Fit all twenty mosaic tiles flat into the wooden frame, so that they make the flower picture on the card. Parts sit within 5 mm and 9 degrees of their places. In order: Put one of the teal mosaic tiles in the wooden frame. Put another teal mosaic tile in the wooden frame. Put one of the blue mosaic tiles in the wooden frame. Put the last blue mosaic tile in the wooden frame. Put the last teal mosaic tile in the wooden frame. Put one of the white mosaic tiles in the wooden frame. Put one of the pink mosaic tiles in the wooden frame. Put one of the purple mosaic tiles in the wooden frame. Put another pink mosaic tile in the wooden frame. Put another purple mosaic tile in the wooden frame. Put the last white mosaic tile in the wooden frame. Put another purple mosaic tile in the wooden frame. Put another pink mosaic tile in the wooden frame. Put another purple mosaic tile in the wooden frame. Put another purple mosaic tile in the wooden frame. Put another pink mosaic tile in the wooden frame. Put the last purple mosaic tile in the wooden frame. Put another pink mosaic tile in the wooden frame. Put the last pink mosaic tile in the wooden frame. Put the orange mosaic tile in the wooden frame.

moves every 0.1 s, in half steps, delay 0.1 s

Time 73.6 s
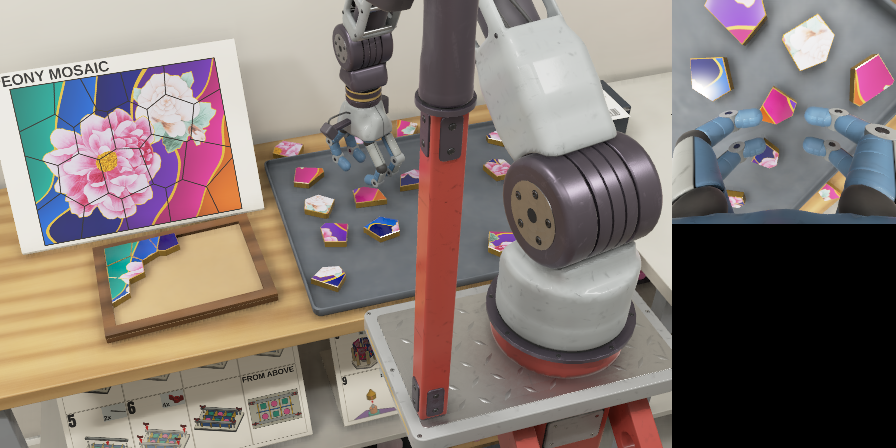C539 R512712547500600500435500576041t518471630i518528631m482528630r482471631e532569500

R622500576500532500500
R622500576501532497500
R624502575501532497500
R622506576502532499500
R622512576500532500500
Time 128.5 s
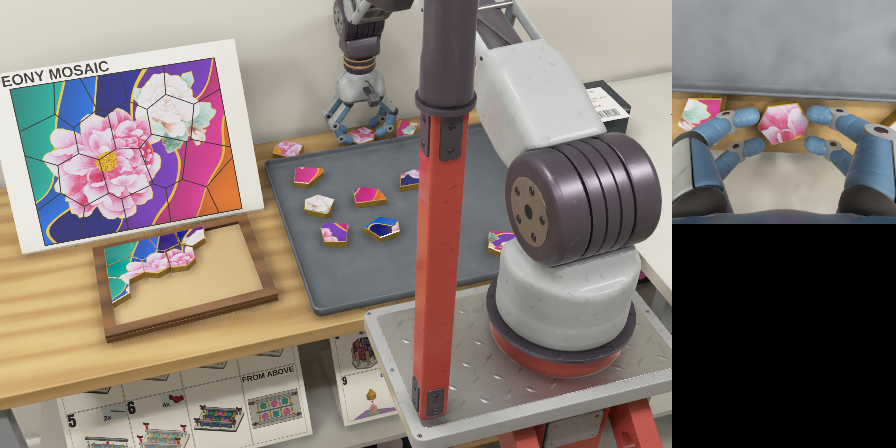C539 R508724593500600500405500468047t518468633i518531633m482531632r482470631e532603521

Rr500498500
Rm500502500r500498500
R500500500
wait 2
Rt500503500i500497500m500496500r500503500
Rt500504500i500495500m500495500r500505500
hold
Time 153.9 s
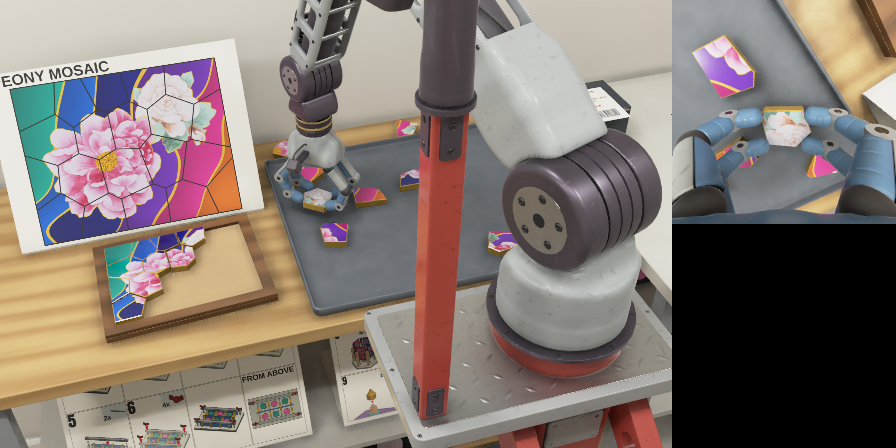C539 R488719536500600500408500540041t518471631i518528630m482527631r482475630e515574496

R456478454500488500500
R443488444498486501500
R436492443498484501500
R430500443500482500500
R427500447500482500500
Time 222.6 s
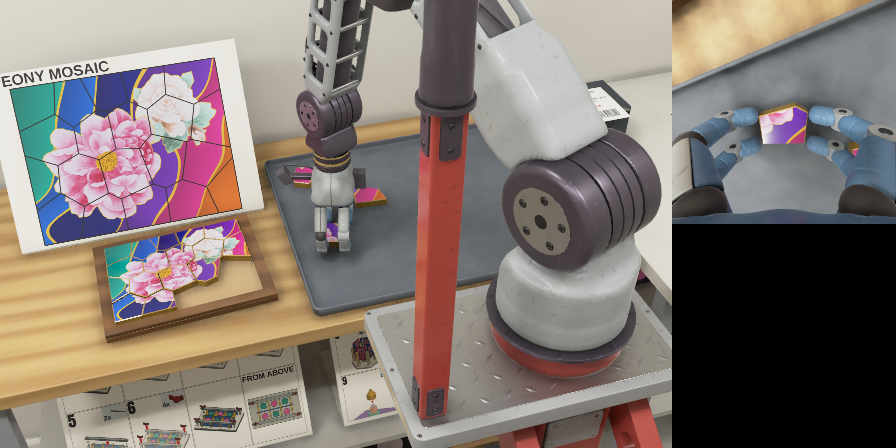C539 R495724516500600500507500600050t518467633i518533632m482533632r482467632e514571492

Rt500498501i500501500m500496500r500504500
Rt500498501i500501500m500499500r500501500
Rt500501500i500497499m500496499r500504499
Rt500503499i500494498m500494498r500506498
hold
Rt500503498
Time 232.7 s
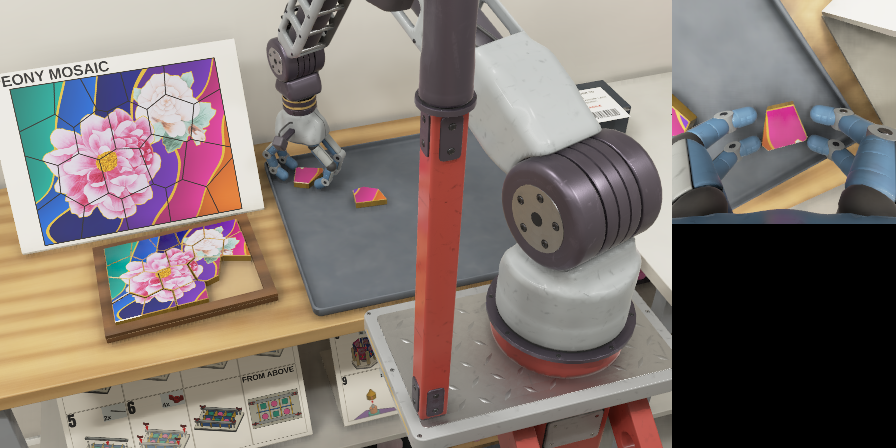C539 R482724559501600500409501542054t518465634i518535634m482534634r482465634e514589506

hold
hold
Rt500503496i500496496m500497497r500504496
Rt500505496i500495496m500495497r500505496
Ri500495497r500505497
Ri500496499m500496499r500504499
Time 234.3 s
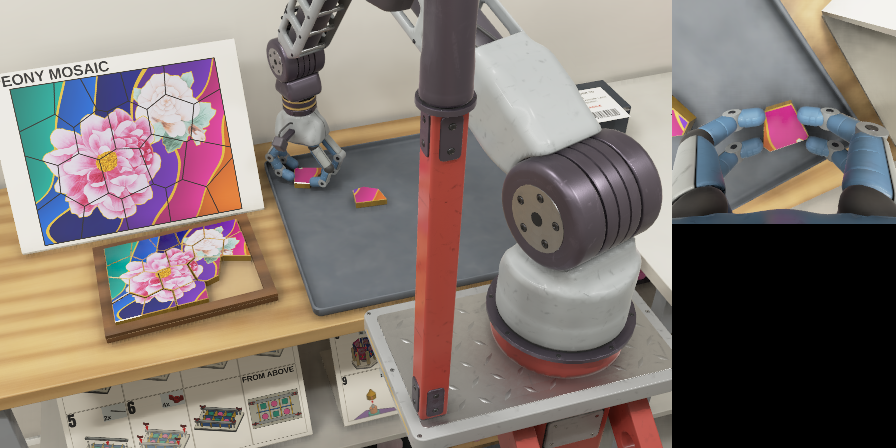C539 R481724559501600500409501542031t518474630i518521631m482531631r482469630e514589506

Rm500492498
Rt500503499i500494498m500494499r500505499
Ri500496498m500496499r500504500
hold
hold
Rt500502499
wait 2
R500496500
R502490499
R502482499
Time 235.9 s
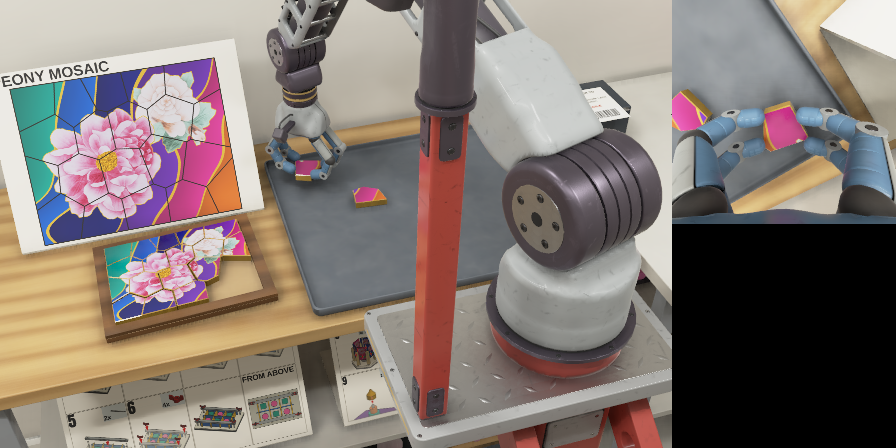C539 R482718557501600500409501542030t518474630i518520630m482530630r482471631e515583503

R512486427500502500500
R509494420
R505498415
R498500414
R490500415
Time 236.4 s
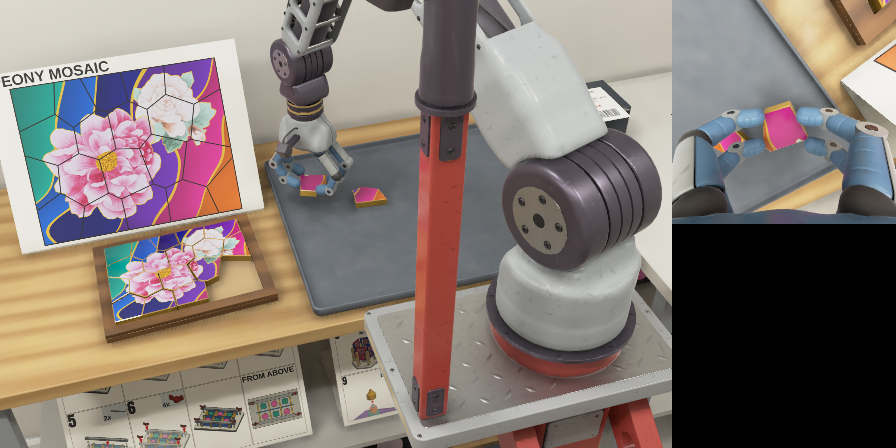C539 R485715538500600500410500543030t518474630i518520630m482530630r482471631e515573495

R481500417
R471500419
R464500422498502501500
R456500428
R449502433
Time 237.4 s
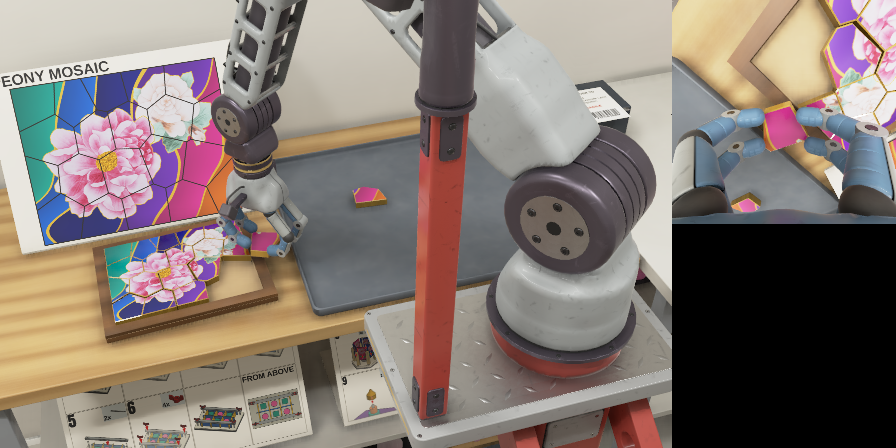C539 R464716501501600500410501544030t518474630i518520630m482530630r482471631e499568475

R453504472
R471504484
R484504494
R495502498i500497499m500495498r500503498
R497500499
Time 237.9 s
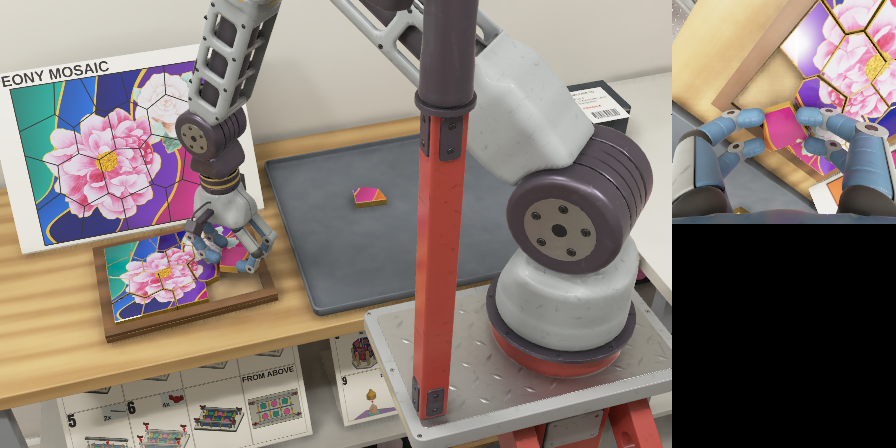C539 R454717495501600500410501544030t518474630i518520630m482530630r482471631e493571470

hold
hold
R500500500
R498502501503502497500
R498506501504504494500
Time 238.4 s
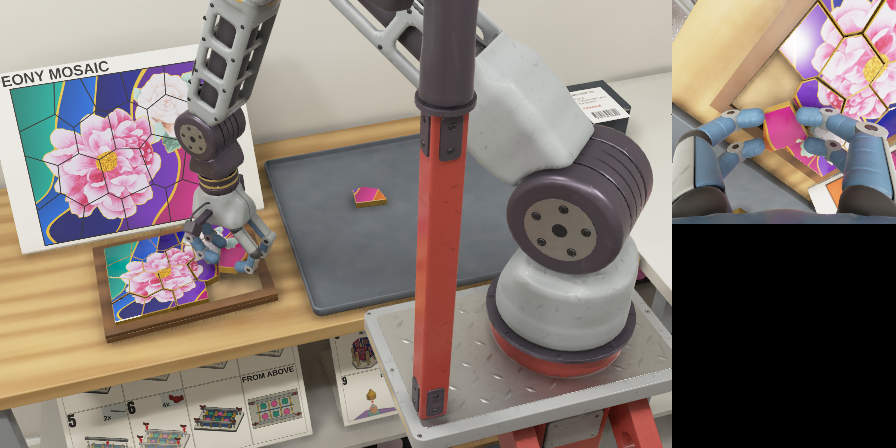C539 R454717495501600500410501544030t518474630i518520630m482529630r482470630e493571470

R498508501
R500508500
R502510499
R500510500
R498508501
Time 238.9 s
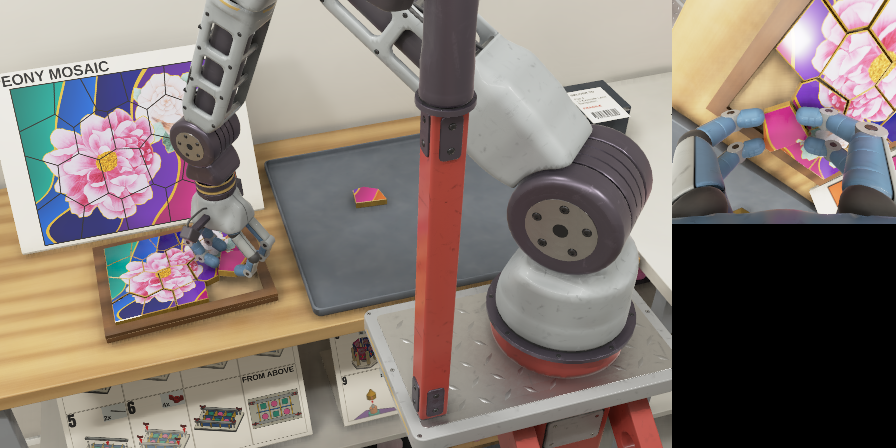C539 R454719495503600501411502546030t518474630i518520630m482529630r482470630e491573470

R496506502
R498508501
R499506503
hold
hold
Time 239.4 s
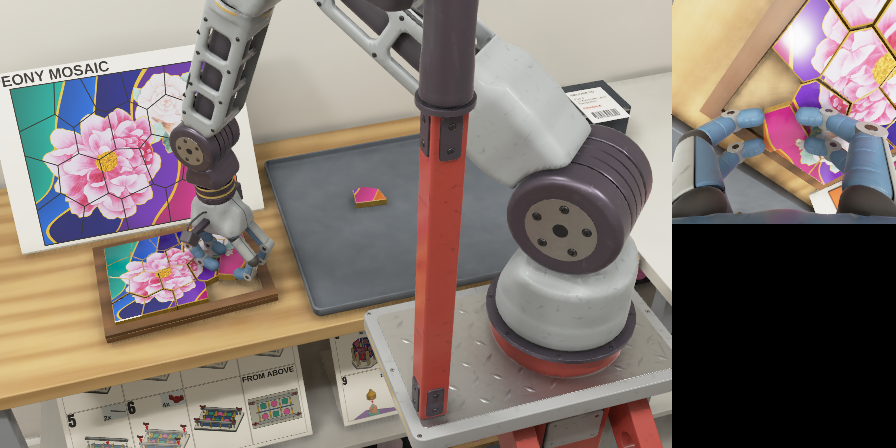C539 R453721496503600501411502546030t518473630i518520630m482529630r482470630e490574471

hold
Rt500501500i500499500m500497499r500502500
Rt500500499i500499500m500499500r500501500
Rt500499500i500501500m500501500r500499500
Rt500499500
Rt500498500i500502500m500502500r500498500
Rt500496500i500508500m500505504r500495504
Rt500495502i500512502m500505506r500495506
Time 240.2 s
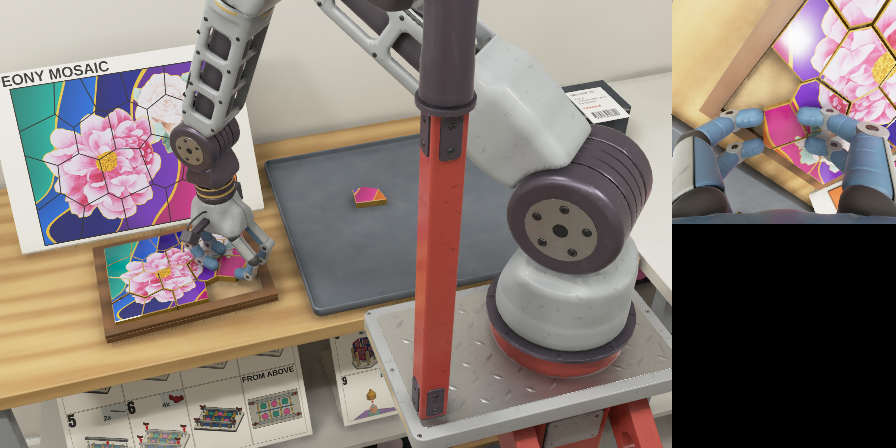C539 R453721496503600501411502546033t518472630i518521630m482531630r482469630e490574471

Ri500511502m500504504r500497504
Rm500505504r500500501
Rt500499501r500502498
Ri500503501m500507504
R500502500r500501498
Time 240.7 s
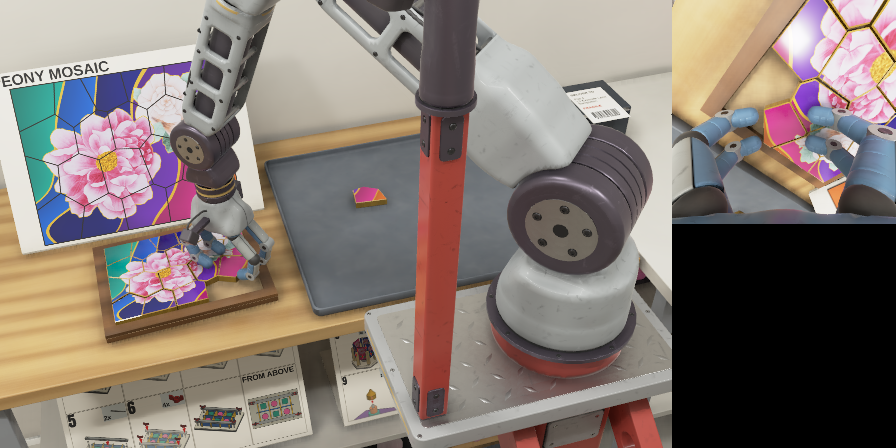C539 R453720496503600502411502546049t518467632i518532632m482531633r482466634e490574470

R501500502498500501500m500508504
R501498502495500504500m500508503
R508492508496504506500i500499500m500508503
R521486517497510503500m500508502
R540482533498518501500m500501500
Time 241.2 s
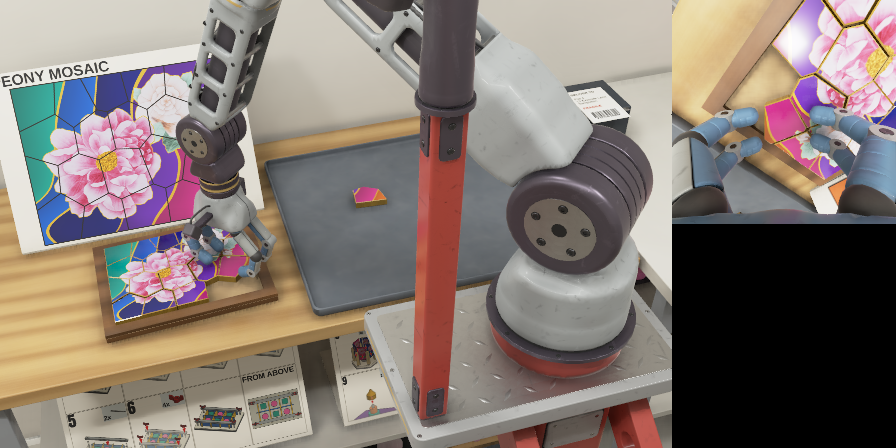C539 R454719497500600500412500548051t518467632i518534633m482539637r482467633e492573471

R564480553500530500500m500495497
R584478568500540500500m500493495
R595480579499546498500
R602488585499548498500
R604496586500550500500
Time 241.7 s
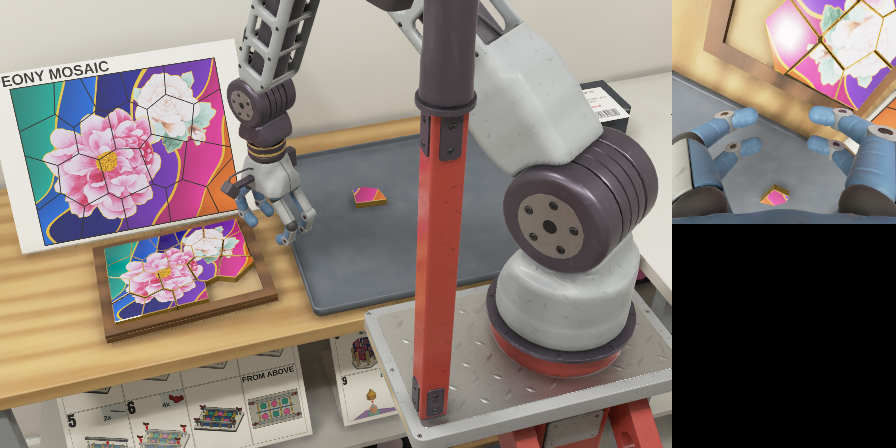C539 R473713512500600499431500573050t518467632i518533633m482534633r482467633e504567480

R604504586500550500500
R604508586502550499500
R599514583501548497500
R592516576501544497500
R574516562500536500500
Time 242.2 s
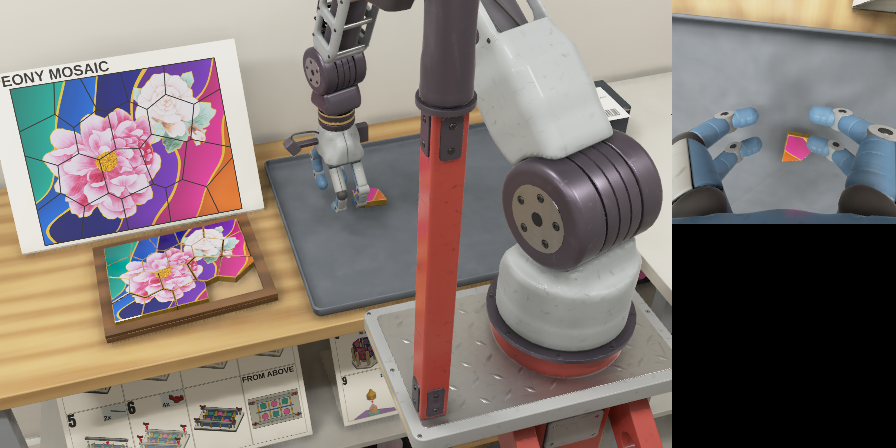C539 R500715534500600499469501595050t518467632i518533633m482533632r482467633e521568494

R553512542500526500500
R531512526502514499500
R512508512502506499500
R503504503
R500502500
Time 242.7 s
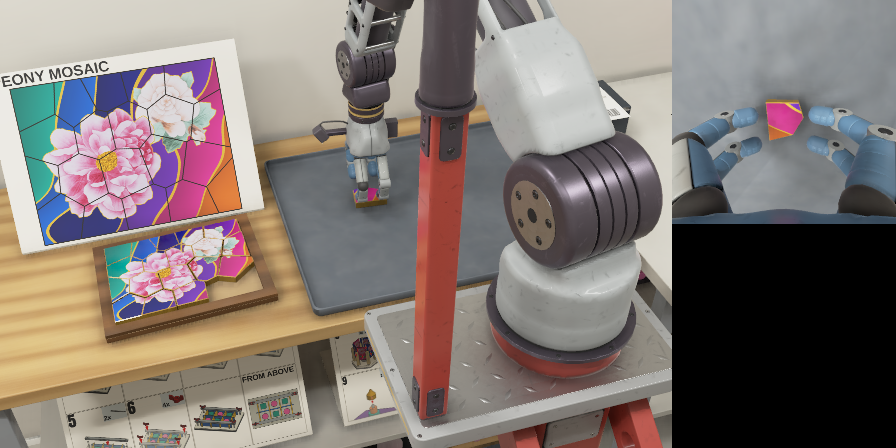C539 R509718542500600500485500599050t518467632i518533633m482533632r482467633e529571502

hold
hold
R500508500t500500499i500499498m500498498r500502498
R499518498t500501500i500499500m500499500r500501500
R497524499t500502500i500496499m500495499r500505499
R499522498t500501499i500499499m500499499r500501499
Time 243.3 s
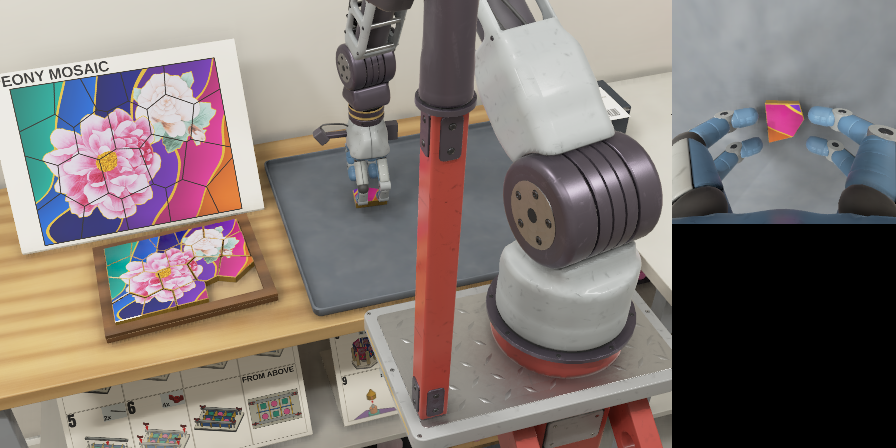C539 R509720542500600500485500599049t518467632i518532632m482532631r482468631e528573502

R500516500t500499500i500500499m500499500r500500499
R500510500t500503498i500496498m500496498r500504498
Rt500501499i500500499m500501500r500499500
Rm500501500
Ri500502501r500498501
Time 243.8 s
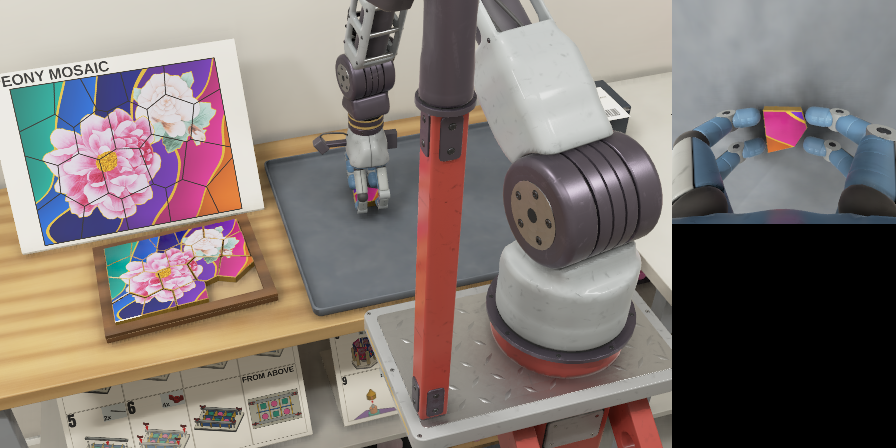C539 R509724542500600500485500599044t518470631i518529630m482529630r482471630e527575504

Rr500499500
Rt500503500i500499500m500498500r500502500
Rt500506500i500495500m500495500r500505500
Rt500506500m500495500r500505500
Rt500504500i500495500m500495500r500505500
Rt500498500i500495500m500495500r500505500
Ri500500499m500495500r500505500
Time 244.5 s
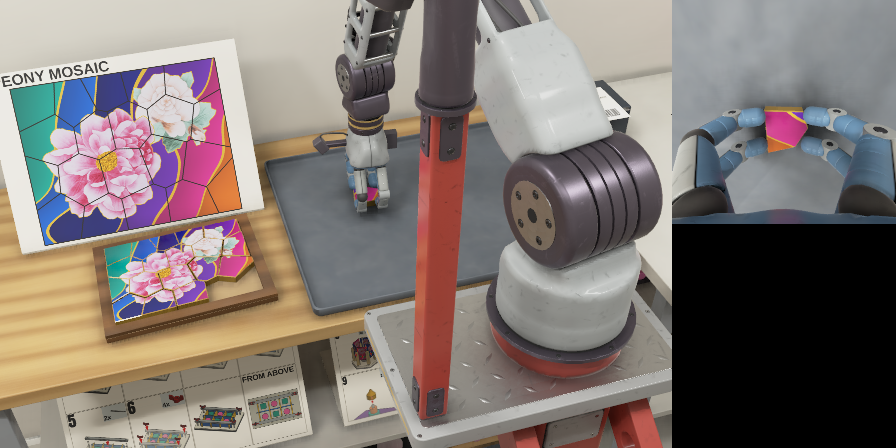C539 R509724542500600500485500599037t518474631i518527631m482526631r482474631e527575504

Rm500495500r500500499
Ri500500499m500498500r500500499
Rt500503499i500495499m500497498r500504498
Rt500505498i500492498m500494497r500508497
Ri500492498m500493497r500509498
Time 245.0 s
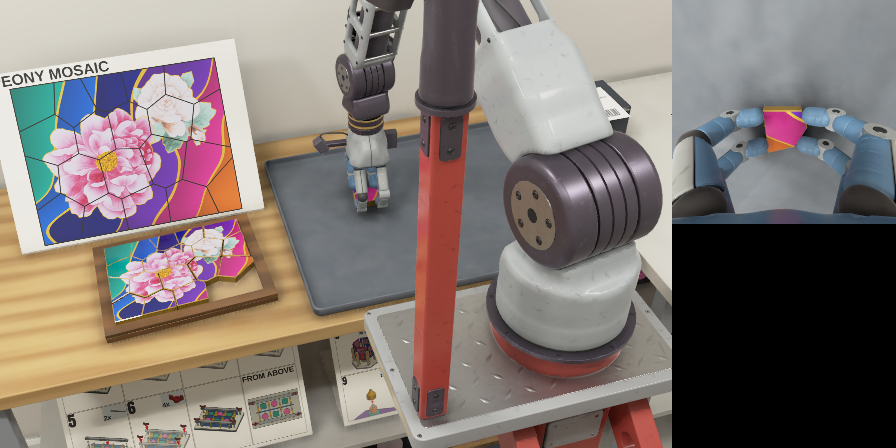C539 R509724542500600500485500599037t518473630i518526630m482522631r482475630e527575504

Rt500504498i500491497m500492496r500509497
Rt500505499
Ri500490497m500491496r500510497
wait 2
R500496500i500490496
R500492500
R500484500
R499478498
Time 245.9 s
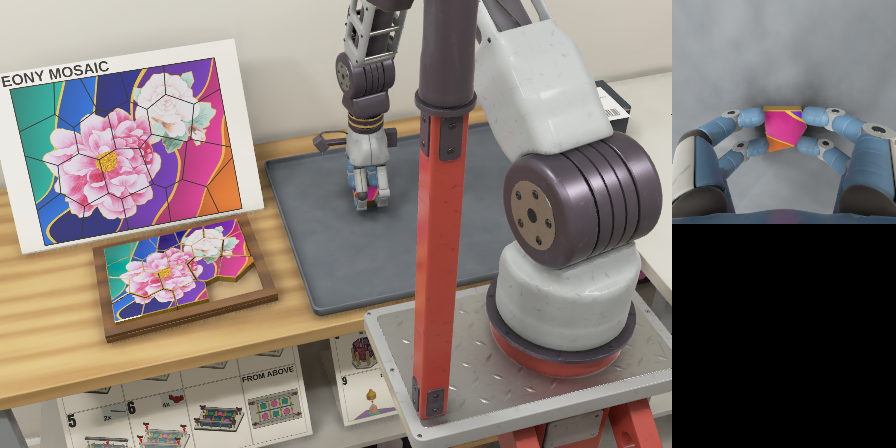C539 R509723542500600500485500599036t518474631i518526631m482522631r482475631e527575504

R492472491501498497500
R481470482
R466474467500498500500
R455478456500498500500
R443488444500496500500
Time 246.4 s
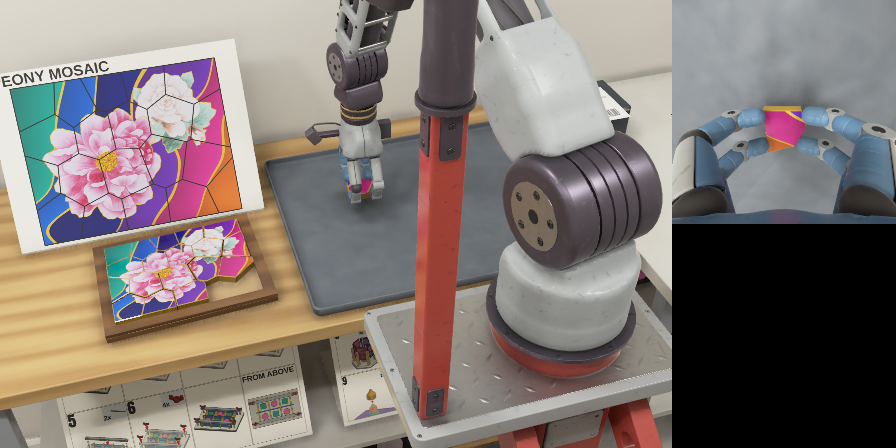C539 R506716539500600500484500599036t518474631i518526630m482522631r482475631e526569498

R438492437500496500500
R437498434498496501500
R435500435498496501500
R435500436498496501500
R435500435500496500500
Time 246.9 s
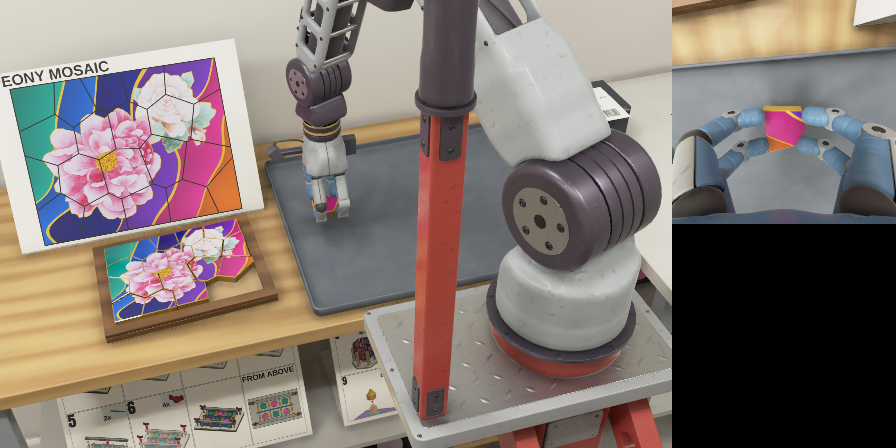C539 R490715523501600500480500598036t518474631i518526630m482522631r482475631e515566489

R435500435500494500500
R435500435
R435500436499496503500
R435502436499496503500
R435504435500496500500
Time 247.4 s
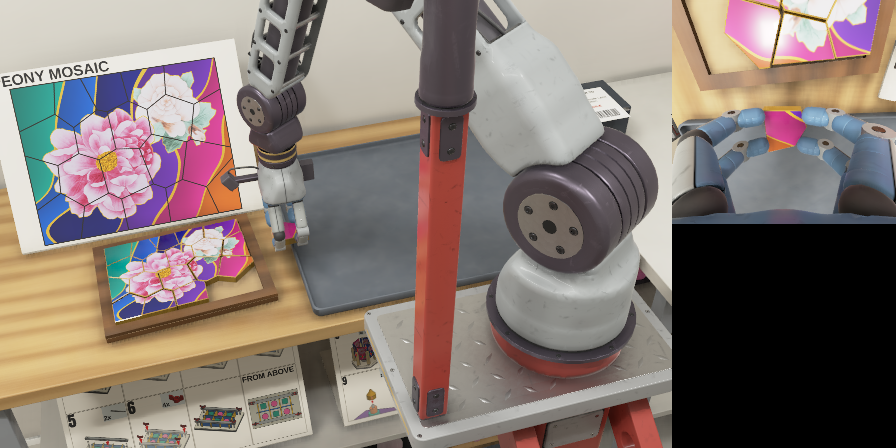C539 R473715506501600500476500597036t518474631i518526630m482522631r482475631e504566478

R435504435500496500500
R437504436500496500500
R441506438498496501500
R449506448498496501500
R459506461
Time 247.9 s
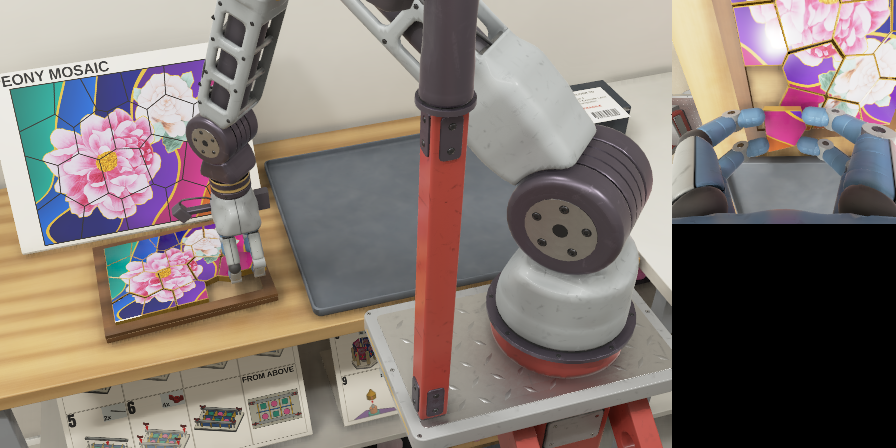C539 R457716489501600500473500596036t518474631i518526630m482522631r482475631e494568467

R476504475500498500500
R486502487
hold
hold
hold
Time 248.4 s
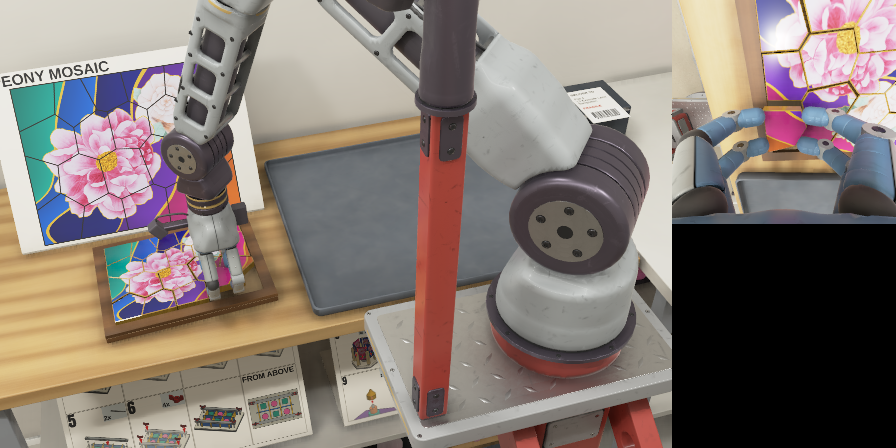C539 R451717483501600500471500596036t518474631i518526630m482522631r482475631e490570463

hold
R500502500498500501500
R500506500
R500508500
R499508498
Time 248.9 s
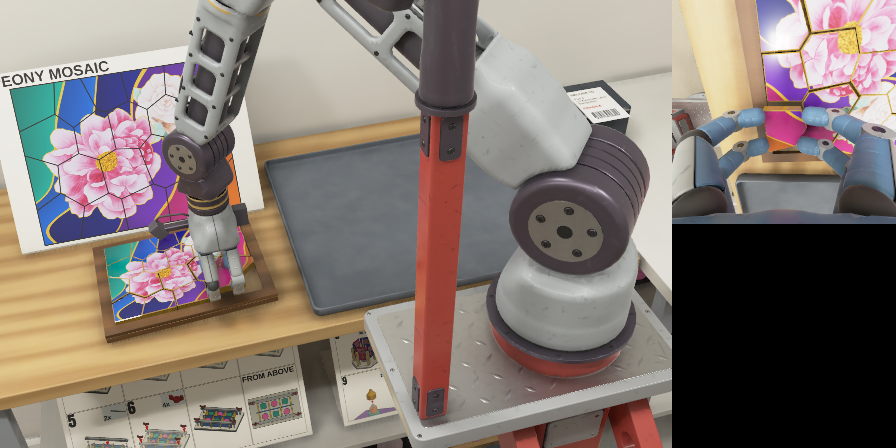C539 R451717483500600499471501596036t518474631i518526630m482522631r482475631e490570463

R500508500
R500510500
R499508503
R497506503
R497508503
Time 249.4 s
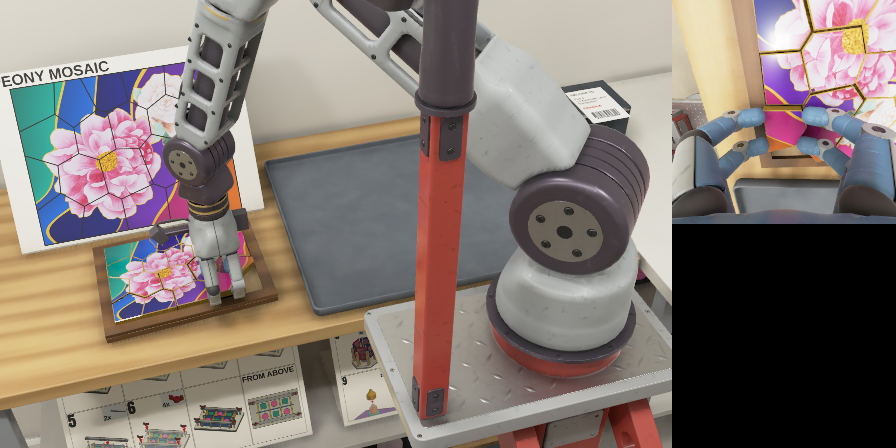C539 R451719484500600499471501596036t518474631i518526630m482522631r482475631e489572464

R498510501
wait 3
Rt500505497m500492497r500510496
Rt500503499i500495498m500496499r500505498
Rt500500501i500499500m500499500r500501500
R500500500t500499500i500501500m500501500r500499500
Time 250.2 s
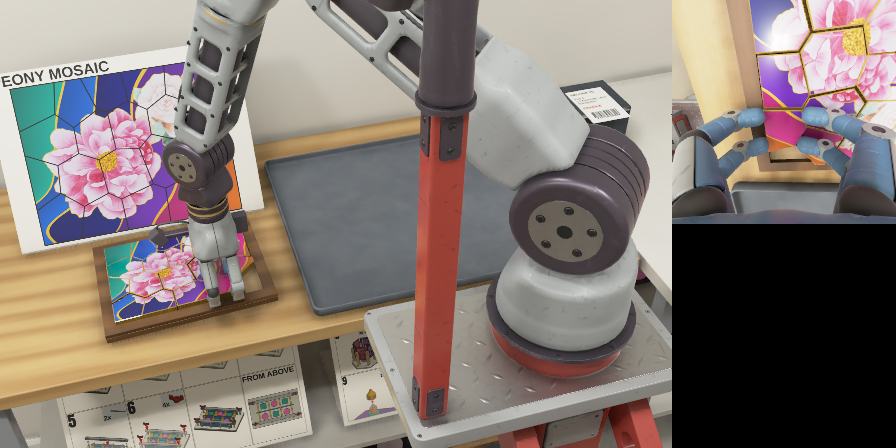C539 R450721484500600499471501596036t518474631i518526630m482522631r482475631e488573465

hold
Rt500498499i500502500m500502500r500498500
Rt500498500i500502500m500502500r500498500
Rt500495500i500505500m500506500r500495500
Ri500506502m500509500r500494500
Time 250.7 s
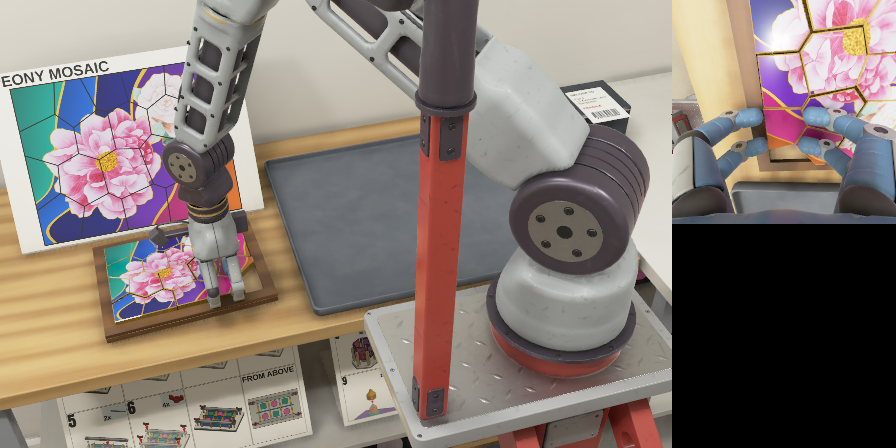C539 R450721484500600499471501596040t518472631i518527630m482523631r482473631e488573465

hold
Ri500504503m500507500
R500500500i500504502m500503500
R500500500500498500500i500505502m500501500
R500498500i500505502
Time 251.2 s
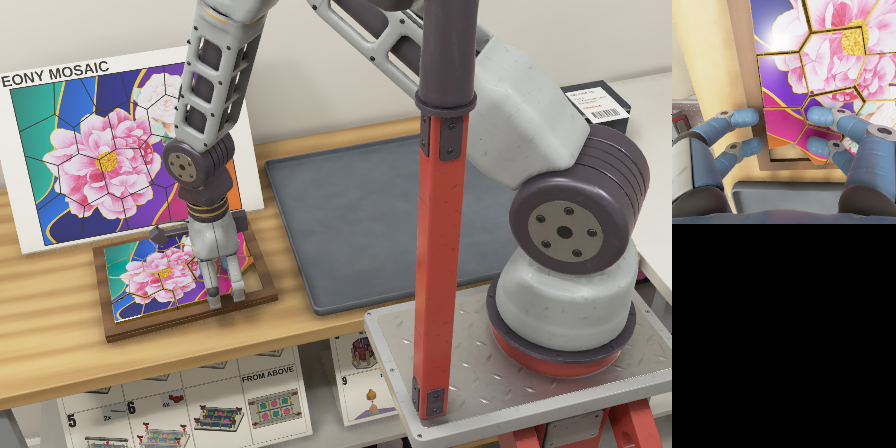C539 R450720484500600499471501596048t518468631i518532632m482533631r482468631e488573464

R502494499m500499500
R512488503500498500500
R527482508501492502500i500499500
R553478516501482502500i500497498
R582476523500470500500i500496497
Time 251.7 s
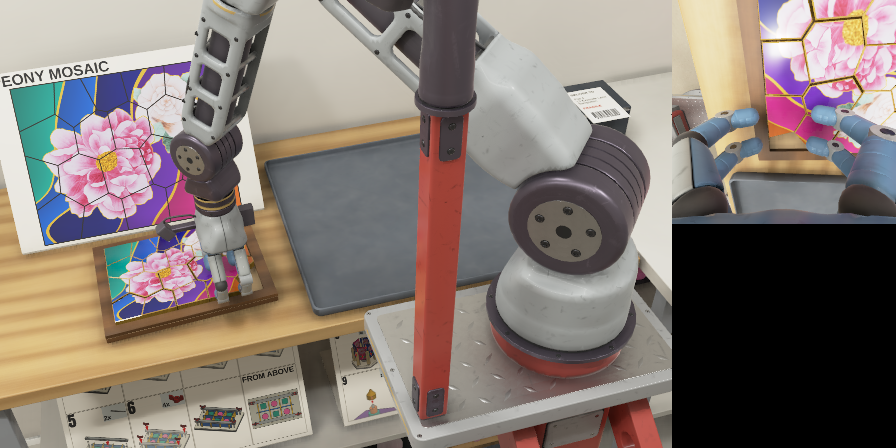C539 R454717485499600500467500594052t518468631i518535633m482532631r482468631e490570465

R611476530499462498500
R630478533500456500500i500499499
R637484535500452500500
R641492533502452499500
R640498531501452497500
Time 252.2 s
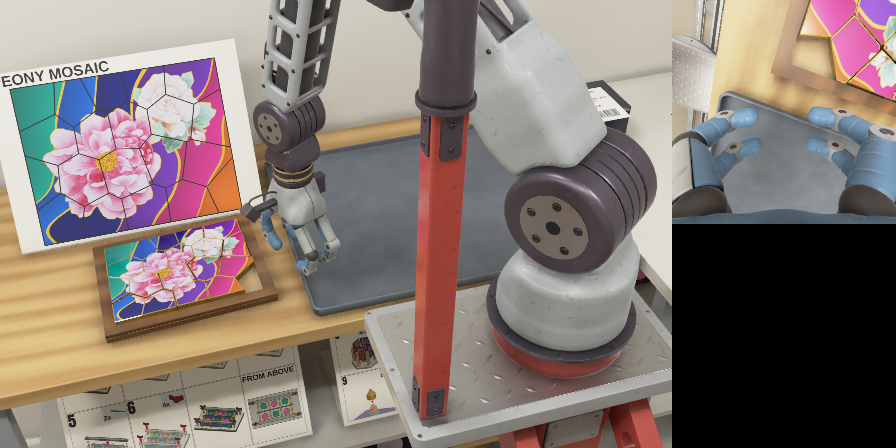C539 R484712493499600500435500576048t518468631i518532631m482532631r482468631e506560472

R642500530501452497500
R641500528499450498500
R642500526499450498500
R642500526500452500500
R643502523502452499500
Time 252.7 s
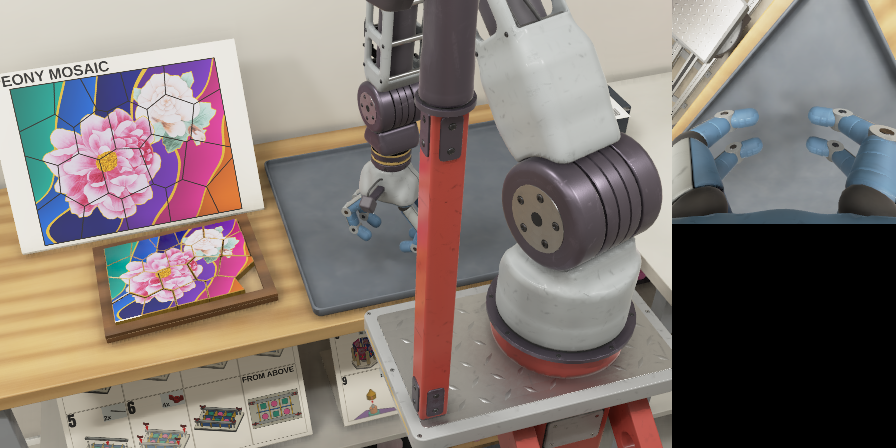C539 R521712500500600499409500542048t518468631i518532631m482532631r482468631e527556484

R645504522502452499500
R643506519499450498500
R644506521497450499500
R644508521500452500500
R638508521500454500500
